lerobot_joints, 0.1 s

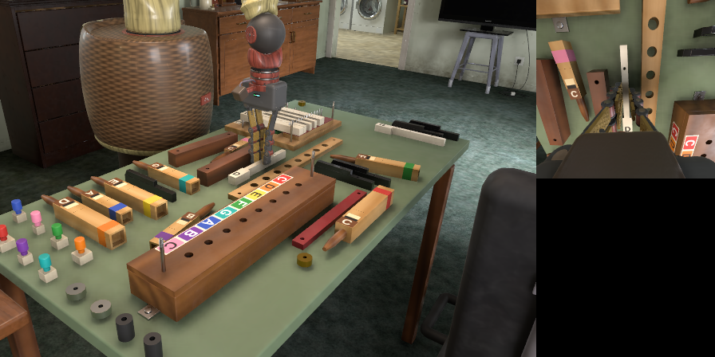R joints 31 28 41 87 0 24 -105, 497 -277 36, 0 0 -100, 96 -28 0, 12. Torso joints 265. Base. Camera 853 -1209 468, -31 84 -44, 93 36 3
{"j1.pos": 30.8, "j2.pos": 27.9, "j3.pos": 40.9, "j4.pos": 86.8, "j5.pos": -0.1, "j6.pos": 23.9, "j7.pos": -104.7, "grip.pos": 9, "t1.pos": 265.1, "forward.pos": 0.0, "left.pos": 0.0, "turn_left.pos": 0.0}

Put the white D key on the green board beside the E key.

{"j1.pos": 30.8, "j2.pos": 24.6, "j3.pos": 39.9, "j4.pos": 88.7, "j5.pos": -0.1, "j6.pos": 26.3, "j7.pos": -104.7, "grip.pos": 5, "t1.pos": 265.2, "forward.pos": 0.1, "left.pos": 0.0, "turn_left.pos": 0.0}
